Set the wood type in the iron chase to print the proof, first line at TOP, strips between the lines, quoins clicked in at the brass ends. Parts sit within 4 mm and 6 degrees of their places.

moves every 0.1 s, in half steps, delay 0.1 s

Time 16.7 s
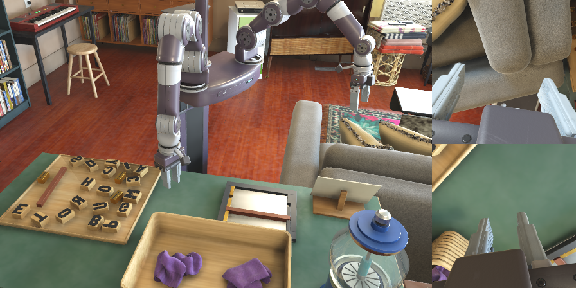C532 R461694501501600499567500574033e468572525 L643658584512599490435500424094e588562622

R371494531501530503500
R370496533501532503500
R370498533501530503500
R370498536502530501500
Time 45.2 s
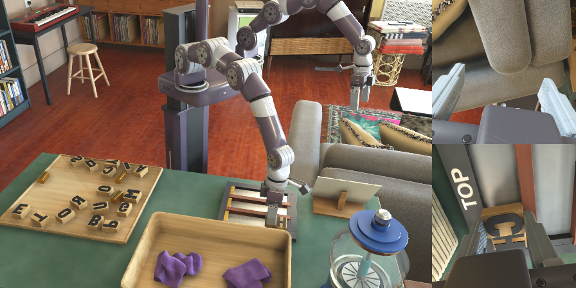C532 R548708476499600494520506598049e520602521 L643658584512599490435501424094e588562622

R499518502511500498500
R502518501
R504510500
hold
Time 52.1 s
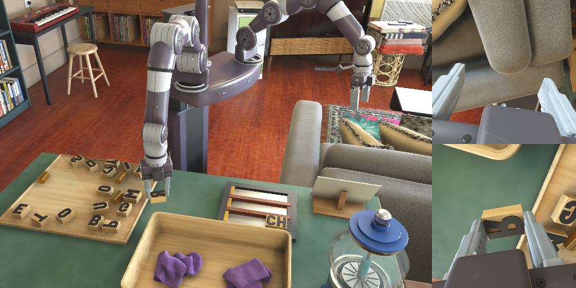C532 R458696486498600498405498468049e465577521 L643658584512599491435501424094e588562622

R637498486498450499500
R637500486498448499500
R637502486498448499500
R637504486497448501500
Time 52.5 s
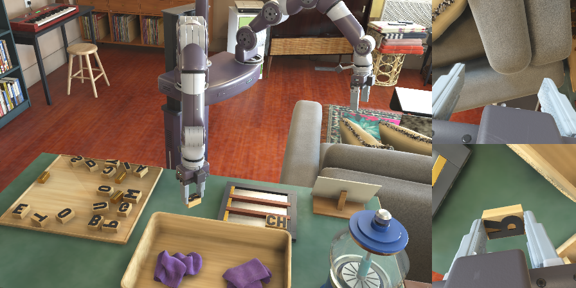C532 R490696483499600496426496432049e489579520 L643658584512599491435501424094e588562622

R637508486499450502500
R637510486499450502500
R632512487500450500500
R622514488498454499500
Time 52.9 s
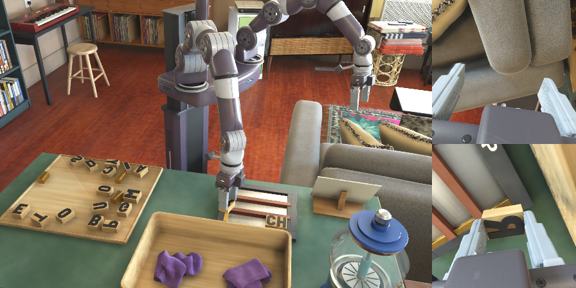C532 R515697480498600495452495413049e502583520 L643658584512599491435501424094e588562622

R599518490498464499500
R576522492498472499500
R545524496498482499500
R517524499
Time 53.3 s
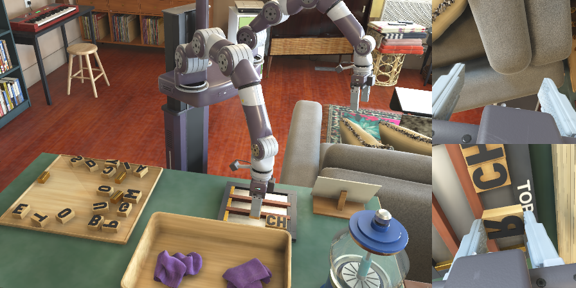C532 R536701477498600495477494403049e514592521 L643658584512599490435501424094e588562622

R503514499
hold
hold
hold
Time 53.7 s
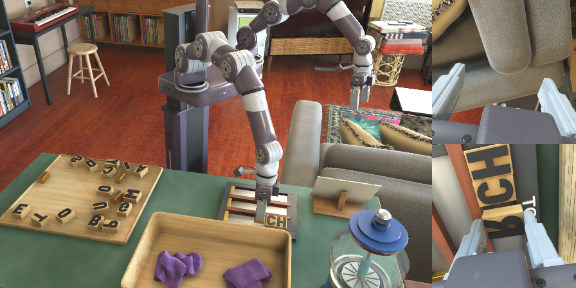C532 R539705477499600494481494402049e516596520 L643658584512599490435501424094e588562622

R503500502
R507502504
R505510503
R501514503
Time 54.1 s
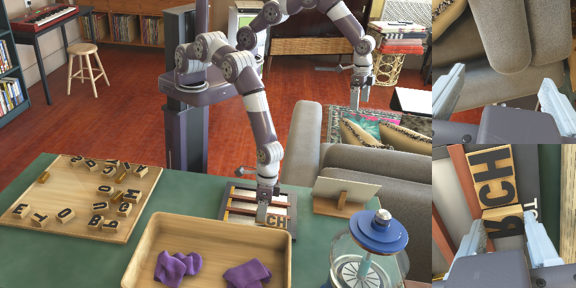C532 R540706477499600494481494402049e516597520 L643658584512599490435501424094e588562622

R500510504
R500506507
R502510504506500499500
R502518501509500496500
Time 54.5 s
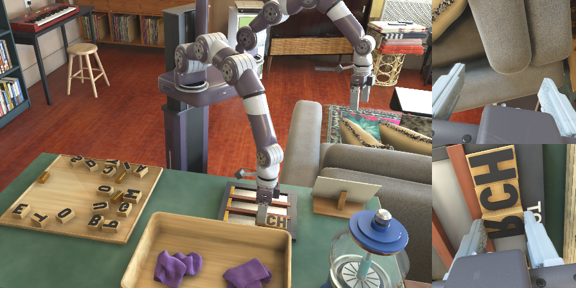C532 R540708477499600494481494402049e517599520 L643658584512599490435501424094e588562622

R506518499507500497500
R508510498
hold
R507500500
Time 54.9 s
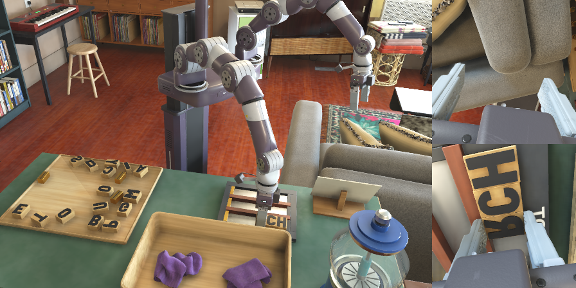C532 R540711477499600499481499402049e517603519 L643658584512599490435501424094e588562622

R507500500499500497500
hold
hold
R501498503500500500500
hold
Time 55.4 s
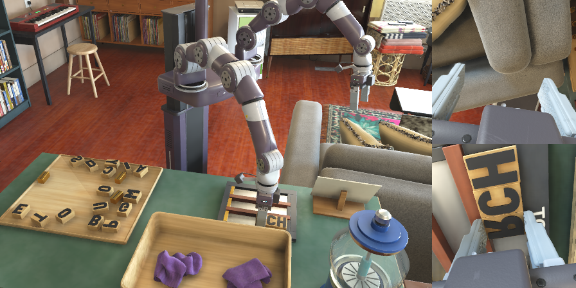C532 R540711477499600500481500402049e517604519 L643658584512599490435501424094e588562622

hold
hold
R499498502500500500500
hold
hold
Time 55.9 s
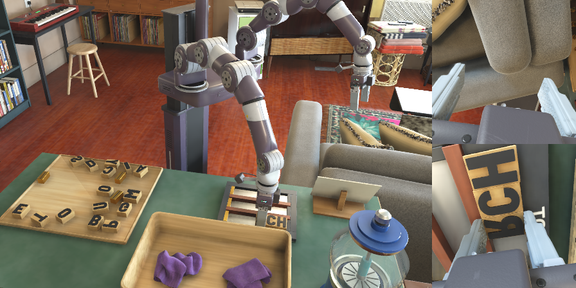C532 R540711477499600500481500402049e517603519 L643658584512599490435501424094e588562622

hold
hold
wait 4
R499498502500500500510
hold
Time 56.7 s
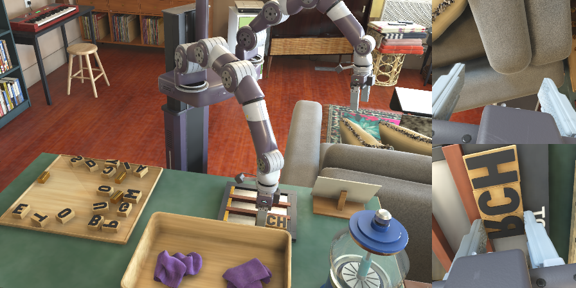C532 R540711477499600500481500402049e517603519 L643658584512599490435501424094e588562622

hold
hold
R499488502498500499500
R503470499498500496500
R491458504498506496500
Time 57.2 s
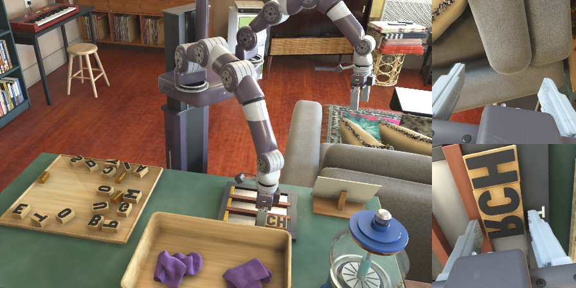C532 R540710477499600500481499402059e516603519 L643658584512599490435501424094e588562622

R460456510498514499500
R425460521500524500500
R396468529503534499500
R377474533503542499500
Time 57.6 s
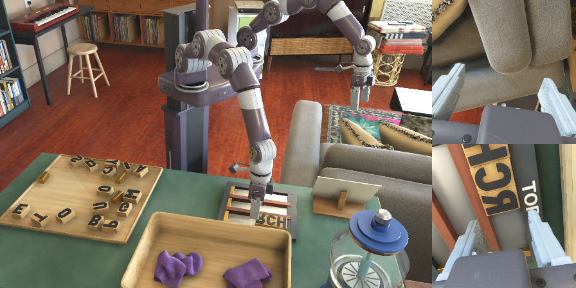C532 R532702479500600498471498404059e511592520 L643658584512599490435500424094e588562622

R369482535502544501500
R369486535502544501500
R369490535502544501500
R369492535502544501500
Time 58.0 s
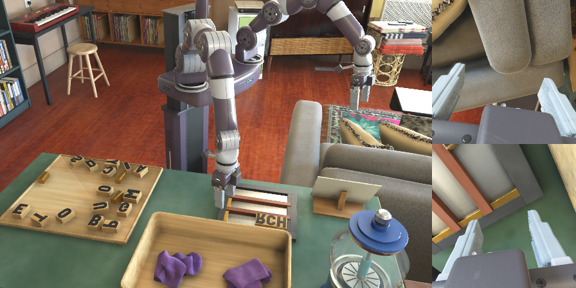C532 R506698486501600499443500418059e496581520 L643658584512599490435500424094e588562622

R369494535502544501500
R369496535502544501500
R369496535502544501500
R369498535501544503500
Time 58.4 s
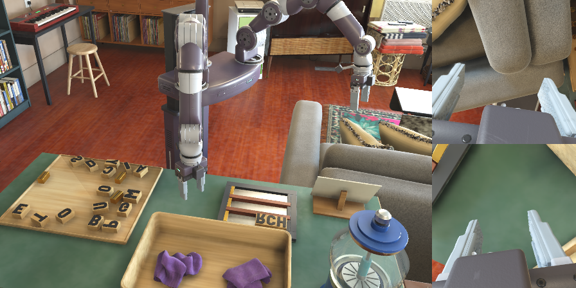C532 R475697493502600499418501443059e473576522 L643658584512599490435500424094e588562622

R368500537501542503500
R368502537502542501500
R368504537502544501500
R369506535501544503500
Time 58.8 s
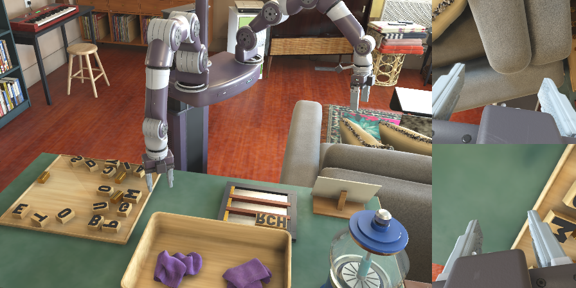C532 R451697500502600499406501467059e458576525 L643658584512599490435500424094e588562622

R369508535501544503500
R371512534502544501500
R377514533502542501500
R392516531502536501500
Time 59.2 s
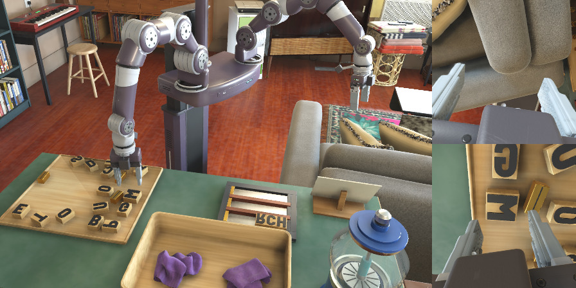C532 R421700507502600499400502502059e436581533 L643658584512599490435500424094e588563622

R410518526501528503500
R436520519501522503500
R465520511501512503500
R484518506501506503500
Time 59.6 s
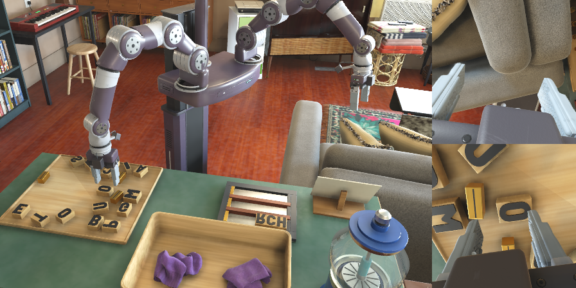C532 R405703511502600499402502520059e429586536 L643658584512599490435501424094e588563622

hold
hold
hold
hold
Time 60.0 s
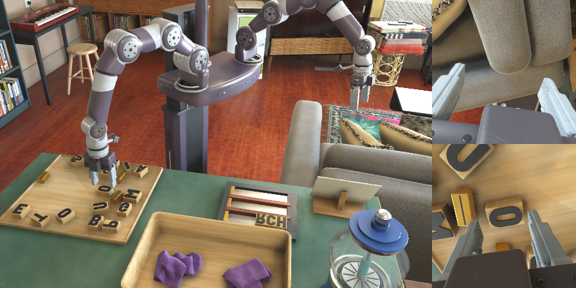C532 R403706512501600499403501523059e427588536 L643658584512599490435501424094e588563622

hold
hold
R502498504
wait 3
R497512501500498500500
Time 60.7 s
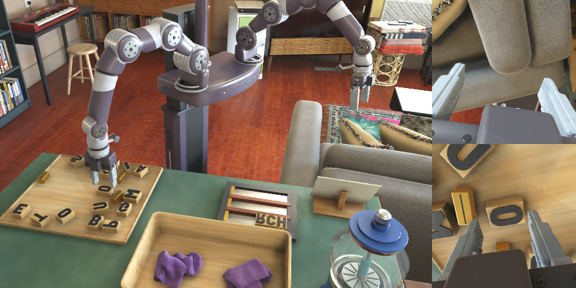C532 R404706512501600499403501523059e427588536 L643658584512599490435501424094e588563622

R493524500502496501500
R494526501
R499518502
R501510503
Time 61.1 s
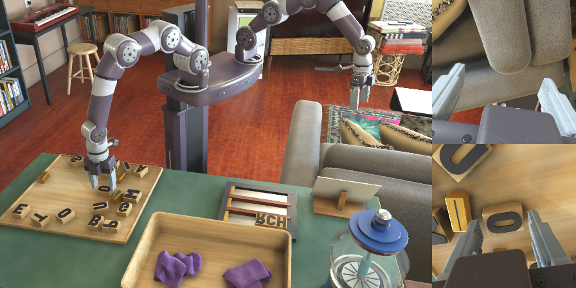C532 R403710512501600501402500521059e426592535 L643658583512599491435501424094e588563622

R501504503499500502481
hold
hold
hold
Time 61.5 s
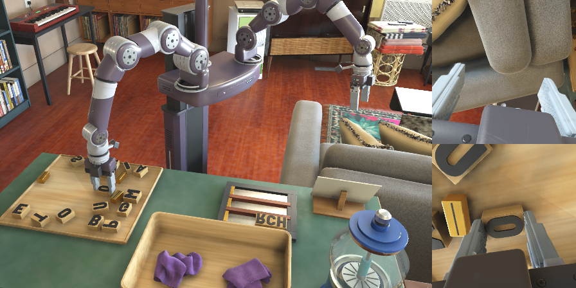C532 R403712512500600500402500521049e426593534 L643658584512599490435501424094e588563622

R501496503
R501478503
R502458501
R515448498498506499500
R538450493499514497500
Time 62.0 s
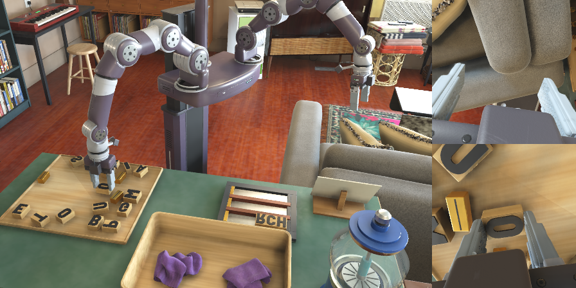C532 R403706512499600500402500522049e428587535 L643658584512599491435501424094e588563622

R572458484501526498500
R602468475500534500500
R621476470498540499500
R625480471497542498500
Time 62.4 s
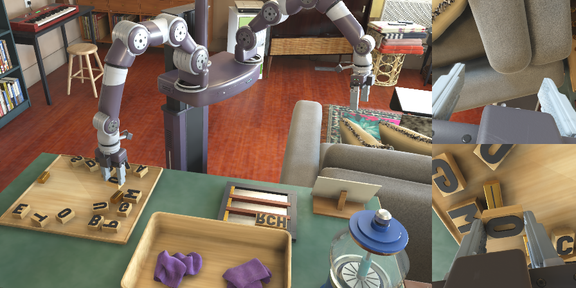C532 R417699508499600500407499538049e437580533 L643658584512599490435501424094e588563622

R625484471498544496500
R627488472498544496500
R628490470498544496500
R628492470497544498500
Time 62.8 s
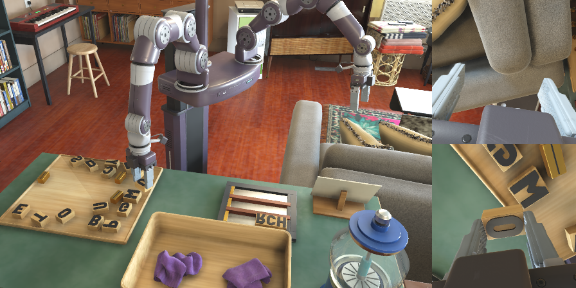C532 R443696501499600498424500565049e454574527 L643658583512599491435501424094e588562622

R628494470498544496500
R628496470498544496500
R626498469498544496500
R629500469498544496500
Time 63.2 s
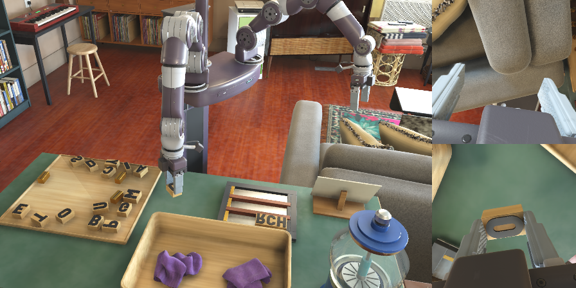C532 R470695495499600497448502585049e473573523 L643658584512599491435501424094e588562622

R629502469498544496500
R628504470498544496500
R626504469496544495500
R626508469496542495500
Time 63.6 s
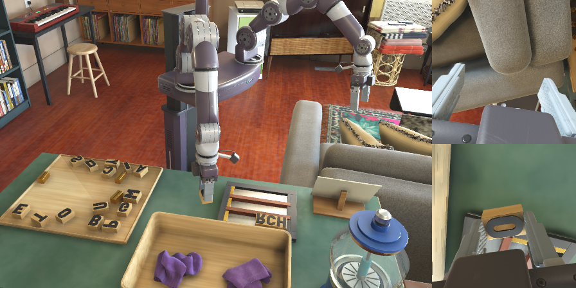C532 R497695488499600496478503598049e491577522 L643658584512599491435501424094e588562622

R621512470498540496500
R610514473497538498500
R592518478497532498500
R569524485498524496500
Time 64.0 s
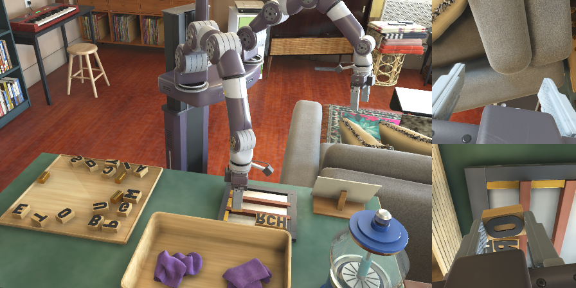C532 R522698481499600495508505600049e506584521 L643658584512599491435501424094e588562622

R539526491498512496500
R512522496
R501512498498502499500
hold
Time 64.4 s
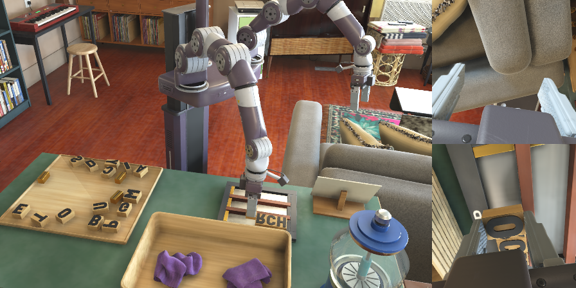C532 R531703479499600494519506598049e512591520 L643658584512599490435501424094e588562622

hold
hold
R496500502
R492504505498498499500
R492514505
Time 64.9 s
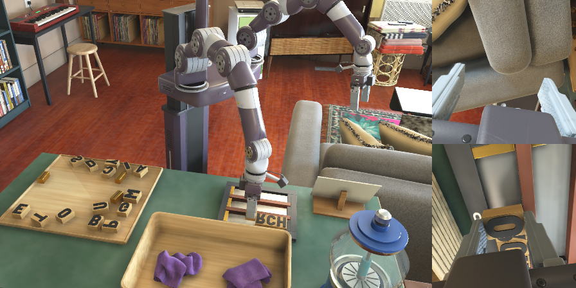C532 R531705479500600494519506598049e511592520 L643658584512599490435500424094e588562622

R498522503
R500518504
R500510507500500500500
R501512503506500499500
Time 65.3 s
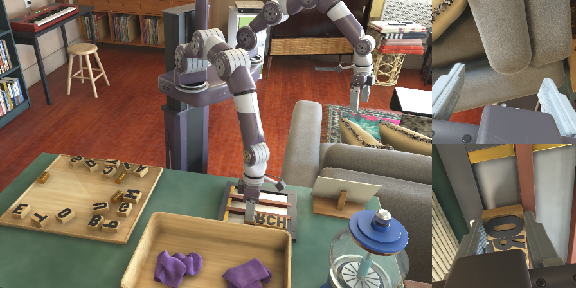C532 R531708479500600494519506598049e512595520 L643658584512599490435501424094e588562622

R502518501511500498500
R502516501
R502508501
R502502501500500500500
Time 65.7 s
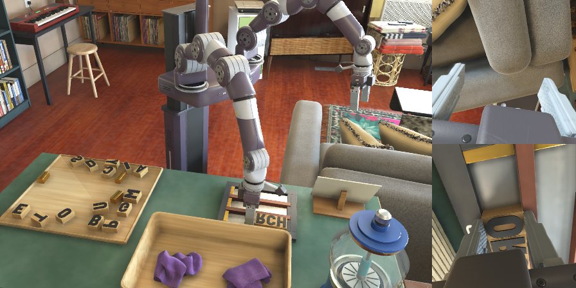C532 R531711479501600499519501598049e512599518 L643658583512599491435501424094e588562622

hold
hold
hold
R499498502
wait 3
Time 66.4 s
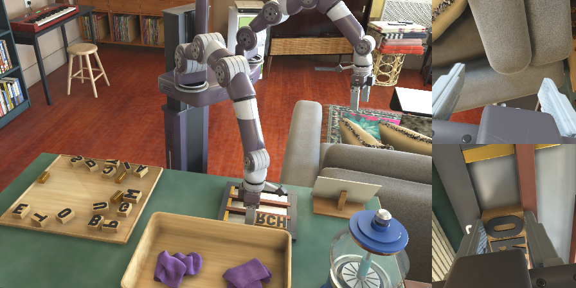C532 R531712479500600499519501598049e512599518 L643658584512599490435501424094e588562622

R499498502500500500510
hold
hold
hold
R499490502
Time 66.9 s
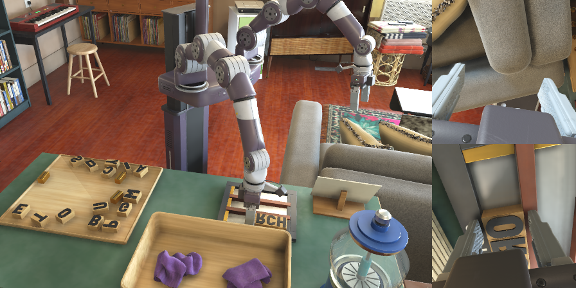C532 R531712479500600499519501598059e512599518 L643658584512599490435501424094e588562622

R501468503
R487444501500494500497
R454428497500480500500
R421426494500468500500
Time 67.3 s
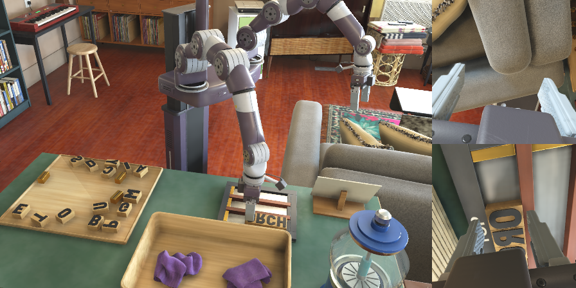C532 R529704479501600499515501599056e511594519 L643658584512599491435500424094e588562622

R391438492500456500500
R374454489502448501500
R367468489502446501500
R364476489501444503500
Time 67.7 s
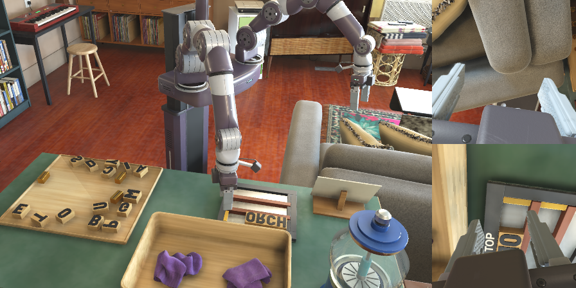C532 R506692477501600499482501598056e497581519 L643658584512599490435500424094e588562622

R362482490501444503500
R362488490501444503500
R362494490501444503500
R362498490501442503500
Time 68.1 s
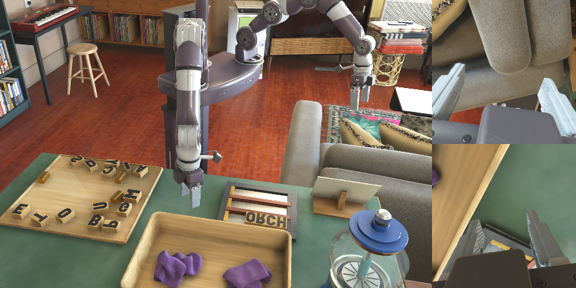C532 R474689474501600499441501580056e475578518 L643658584512599490435500424094e588562622

R361502487499442502500
R363508488499444502500
R362514490501444503500
R366522491501446503500
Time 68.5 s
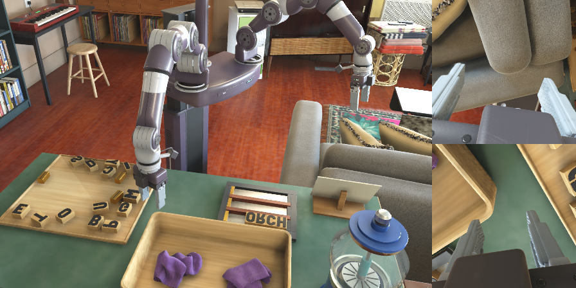C532 R445691471501600500413501549056e458583517 L643658584512599490435501424094e588562622

R375530491499448502500
R390536494498454503500
R413544495498466503500
R443544497499476502500
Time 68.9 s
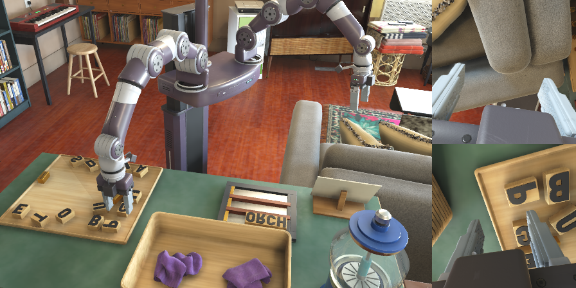C532 R424697469501600500402501522056e447592516 L643658584512599490435501424094e588562622

R469536500
R487524501
R496512502498498503500
hold
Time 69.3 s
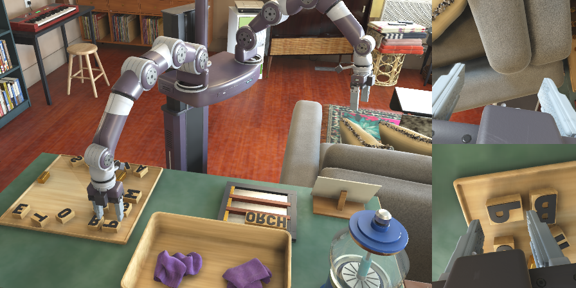C532 R419704469501600500401501514056e443602516 L643658583512599491435501424094e588562622

hold
hold
R498508492
R498518485
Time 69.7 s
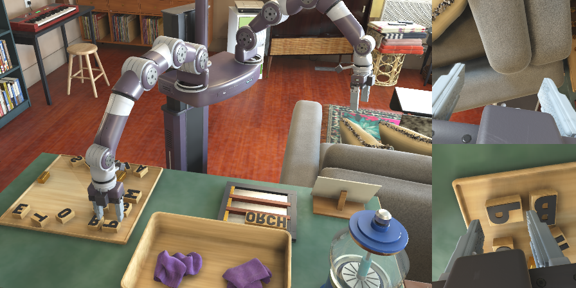C532 R419705469500600500401500513056e443602516 L643658584512599490435501424094e588562622

R499528490
R499530497
R501522503
R501508503498502499484
